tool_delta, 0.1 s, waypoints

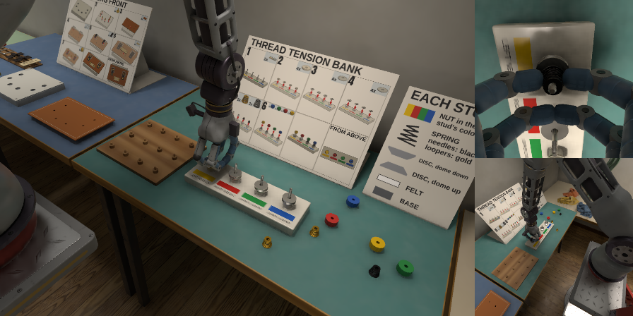R -19 521 637, 0 100 0, 54 0 84, 15, tips 18 -16 130, 18 15 131, -18 6 130, -18 -6 130. Base. Camera 575, 4 62 79, 100 -6 0

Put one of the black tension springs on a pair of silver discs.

R500500504500500500485t500501499i500498499m500499499r500501499 B500499500
